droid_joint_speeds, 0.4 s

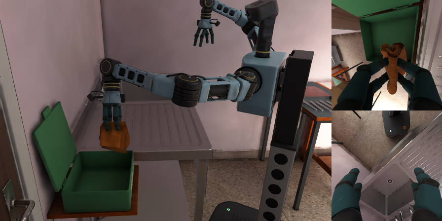R joints 143 49 -110 89 124 -111 -38, 428 -260 410, 0 1 -100, 19 98 1, 112, tips 19 -66 131, 19 66 131, -19 66 131, -19 -66 131. L joints 106 67 -99 71 -107 110 -62, 457 563 217, -22 35 -91, 44 -80 -41, 8, tips 18 24 130, 19 -1 130, -19 2 129, -19 25 130. Torso joints 700. Base. Camera -149 1273 683, 43 -81 -40, -88 -48 1

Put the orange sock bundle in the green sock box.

[0.00, 0.00, 0.00, -0.01, 0.00, 0.00, 0.00, 0.00, 0.000, 0.000, 0.000, 0.000, 0.000, 0.000, 0.000, 0.000, 0.000, 0.000, 0.000, 0.000, -0.14, -0.02, -0.35, -0.27, -0.31, -0.30, -0.15, 1.00, 0.000, 0.000, 0.000, 0.000, 0.000, 0.000, 0.000, 0.000, 0.000, 0.000, 0.000, 0.000, -0.002, 0.000, 0.000, 0.000]
